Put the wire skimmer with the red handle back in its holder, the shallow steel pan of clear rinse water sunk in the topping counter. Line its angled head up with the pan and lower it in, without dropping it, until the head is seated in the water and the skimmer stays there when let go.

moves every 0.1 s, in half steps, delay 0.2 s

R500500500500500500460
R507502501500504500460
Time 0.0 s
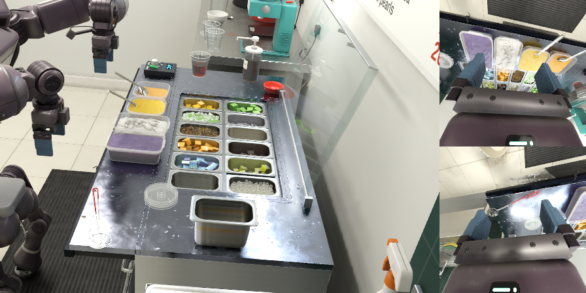C531 R406667515499600500501500600094e340630460 L418657622500600500502500600094e408623707

R517506504500512500460e525526498
R525508508500516500460e538540499
R532512512500524500500
R544520517500540500500
R551530518500554500500
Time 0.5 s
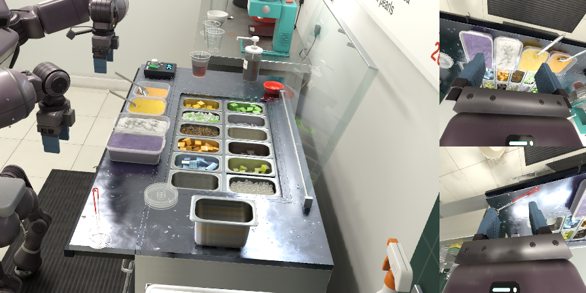C531 R410668516499600500511500599048e344635460 L418657622500600500502500600094e408623707

R554538517501562498500
R548544515500566497500
R544552514498566499500
R539562513500566500500
R536576510501566498500
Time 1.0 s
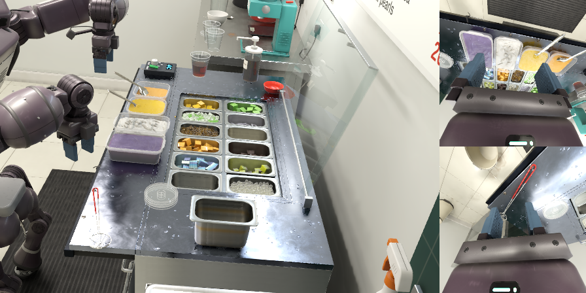C531 R423678520500600500561500580044e360651463 L418657622500600500502500600094e408623707

R530586508501562498500
R522592508500552500500
R516590506498540499500
R509580502498528499500
R504560501501516498500
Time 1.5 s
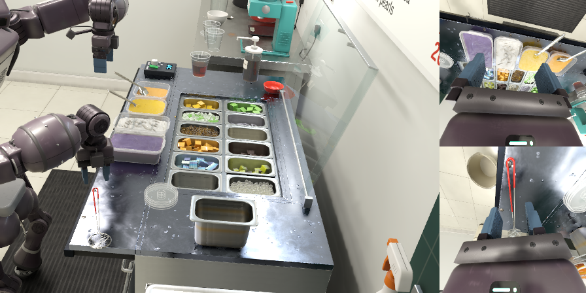C531 R431700523499600500594501535044e366664467 L418657622500600500502500600094e408623708

R502540501
R500524500
R500512500
hold
hold
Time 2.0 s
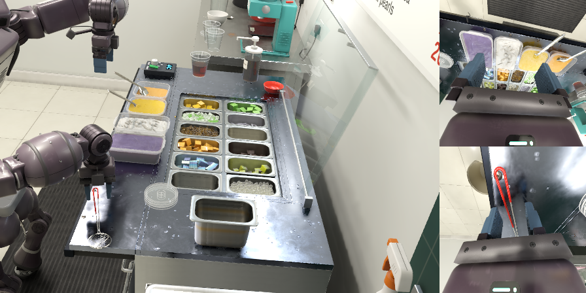C531 R432713523500600500597500525044e366671468 L418657622500600500502500600094e408623708

hold
R496502502
R493506505
R492506506499498502500
R495506506
R495506506
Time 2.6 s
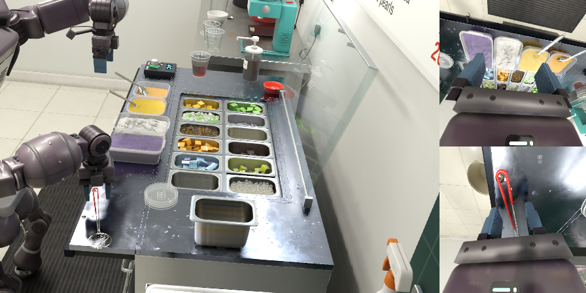C531 R431714524500600500597500526044e365671467 L418657622500600500502500600094e408623707

R495506506
R496506505
R497506503
R497506503
R499506502
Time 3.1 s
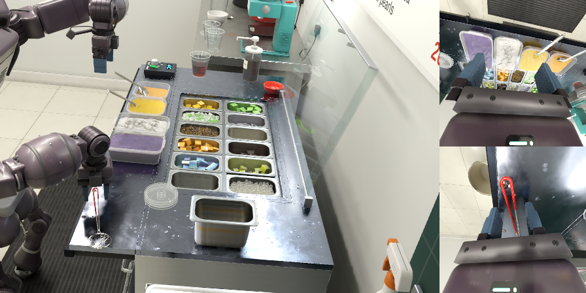C531 R430715525499600500596501526044e366672468 L418657622500600500502500600094e408623707

R499508502
R500508500
R500510500
R500510500
R500510500
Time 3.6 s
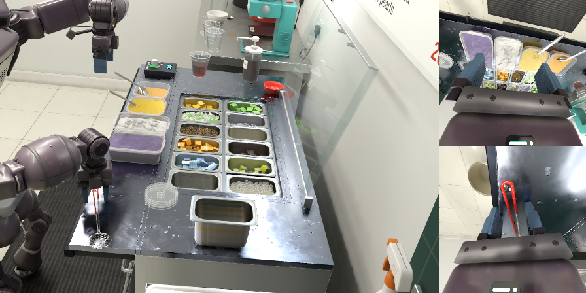C531 R430717526500600500596500526044e365673468 L418657622500600500502500600094e408623707

R500500500
hold
hold
hold
hold
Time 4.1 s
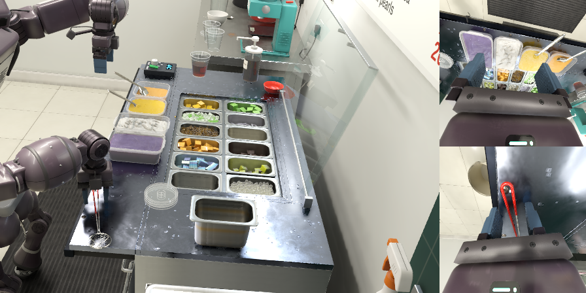C531 R430718526499600500596501526044e365674468 L418657622499600500502500600094e408623708

hold
R500500500500500500460
R498500499498500499460
R498500499498500499460
R500500500500500500462
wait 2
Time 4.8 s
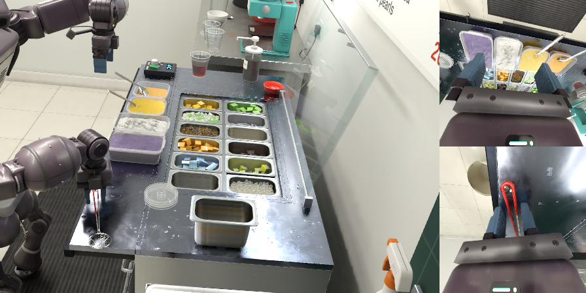C531 R430718526500600499596500526023e365673468 L418657622500600500502500600094e408623707

hold
R502488501
R503470503
R509450511500496500500
R517436523500492500500
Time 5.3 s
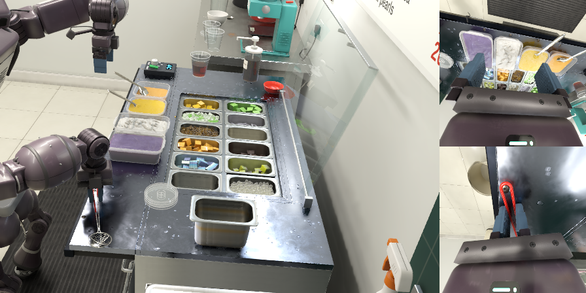C531 R430716526500600500596500526014e365673468 L418657622500600500502500600094e408623708

R530434539500480500500
R539440553500462500500
R545452561500448500500e570484545
R548466563500442500500e568478546
R547478562500442500500e562488551
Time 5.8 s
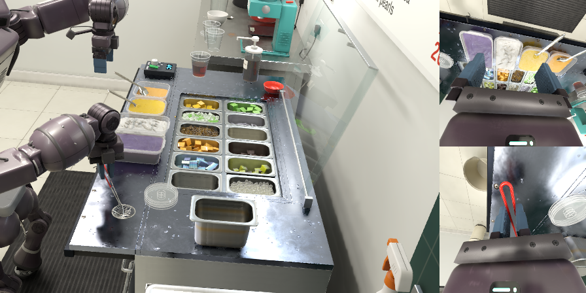C531 R437700535500600500588500547014e375670473 L418657622500600500502500600094e408623707

R544488559500444500500e556484548
R542494558502444501500e552480547
R541500557505444507500
R538506554506444511500
R535512549505444512500e544492554
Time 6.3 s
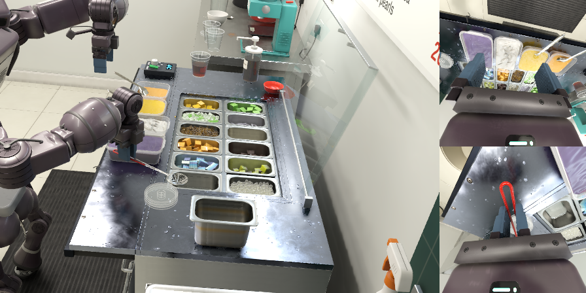C531 R449696552498600501551500586014e392665486 L418657622500600500502500600094e408623707

R528516541504450514500e537482548
R522516532502458513500
R513518522501470508500
R506518511500482506500
R505512504502490501500
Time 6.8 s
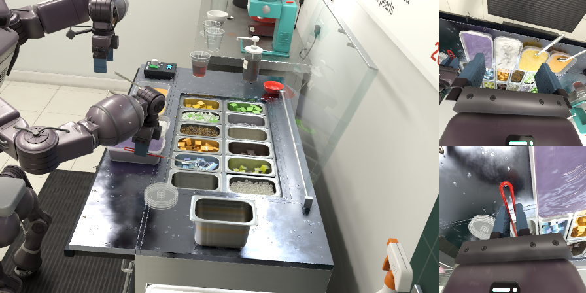C531 R457699564485599501507500600014e403664500 L418657622500600500502500600094e407623707

R502506501500496500500
hold
hold
R501502498
R503506500500500506500
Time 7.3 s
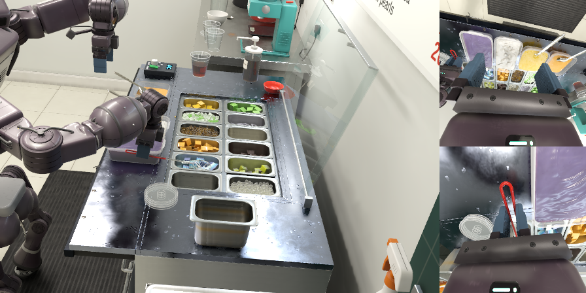C531 R458702564483599500501500600014e405665503 L418657622500600500502500600094e407623708

R506512500501502511500e508492512
R510520498500502518500e514488520
R514524496500502521500e518494529
R515528497499502523500e520498535
R517526499500502521500e520494538
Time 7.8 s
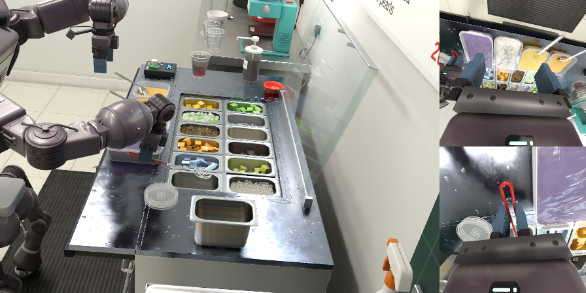C531 R460705564472596501502500600014e406664506 L418657622500600500502500600094e408623707

R514522499500500518500e517494538
R514516499500500516500e514496536
R514514499499500510500e513496530
R513512501499500507500e510496525
R508508499500500506500e507498519
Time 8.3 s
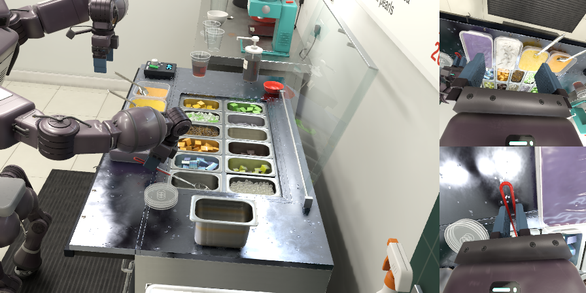C531 R464711564455589501503500600014e411663516 L418657622500600500502500600094e407623707

R506504500e505500515
R506502500500500503500e505502512
R506504500
hold
hold
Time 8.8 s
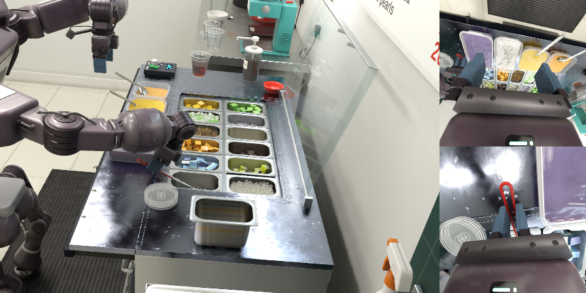C531 R466713564451587501503500600014e413662521 L418657622500600500502500600094e407623708

hold
hold
hold
hold
R500498500500500500516
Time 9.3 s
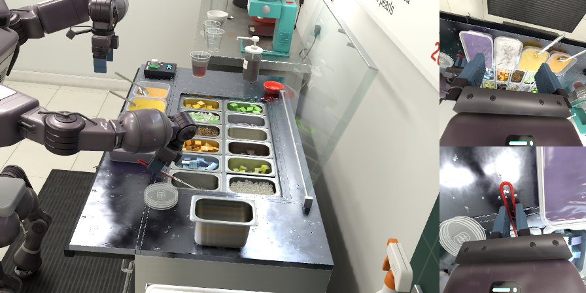C531 R466713564451587501503500600014e413663522 L418657622500600500502500600094e408623708

hold
hold
hold
hold
hold
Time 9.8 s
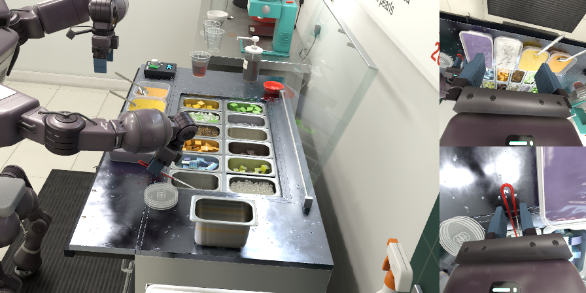C531 R466713564451587501503500600030e413663522 L418657622500600500502500600094e408623707

hold
R500486500
R500468500
R499444502500500494500e497452482
R496428502500500484500e492438467
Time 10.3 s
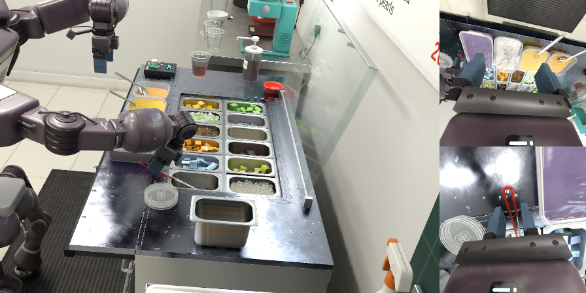C531 R466711564451587501503500600030e413662521 L418657622500600500502500600094e408623707

R494416500501500474500
R490414499499500470500
R487422499498500472500
R487432502500500476500
R489448501500500484500
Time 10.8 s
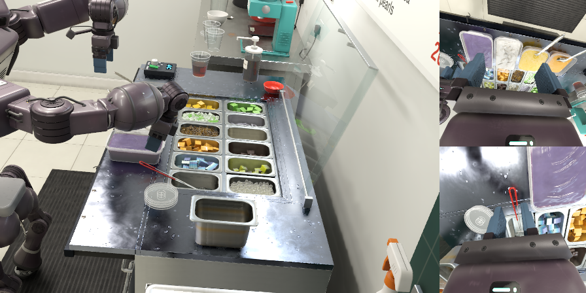C531 R464690564470595501503500600030e410648512 L418657622500600500502500600094e407623708

R490466499
R494482500
R497492500
R499496502
hold
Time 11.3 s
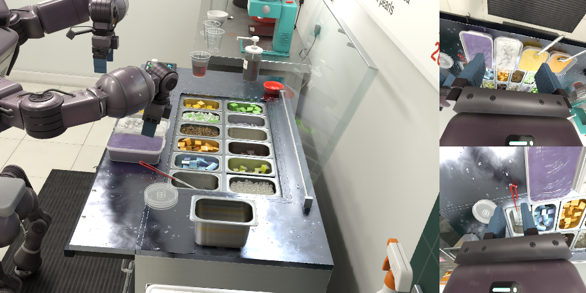C531 R462680564479598500503500600030e407642506 L418657622499600500502500600094e408623707

R500500500
hold
hold
hold
hold
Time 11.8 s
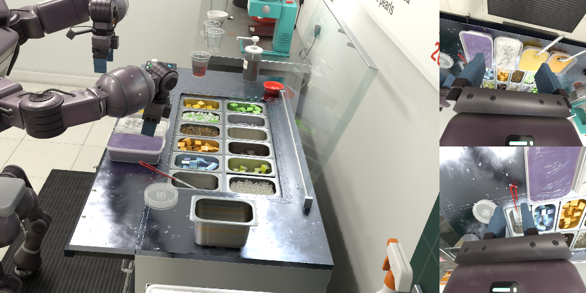C531 R462680564479598500503500600030e407641506 L418657622500600500502500600094e407623707

hold
hold
hold
hold
hold
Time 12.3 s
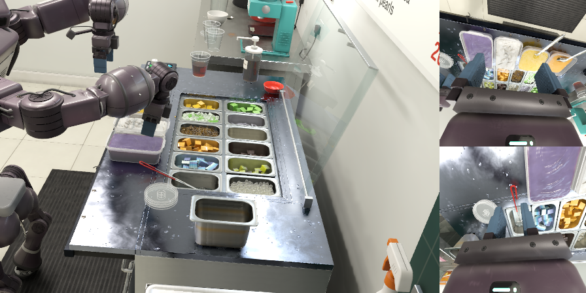C531 R462680564479598500503500600030e407641506 L418657622500600500502500600094e407623707

hold
hold
hold
hold
hold
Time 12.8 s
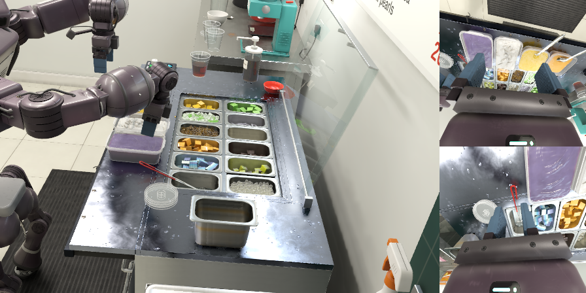C531 R462680564479598500503500600030e407641506 L418657622500600500502500600094e407623707

hold
hold
hold
hold
hold
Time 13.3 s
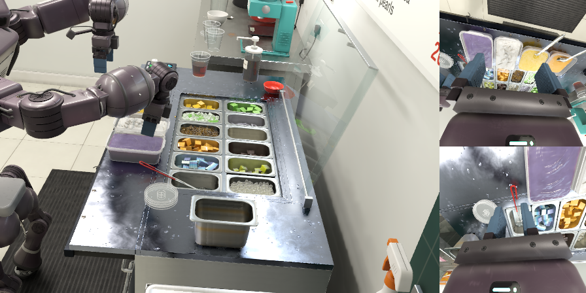C531 R462680564479598500503500600030e407641506 L418657622500600500502500600094e407623707

done
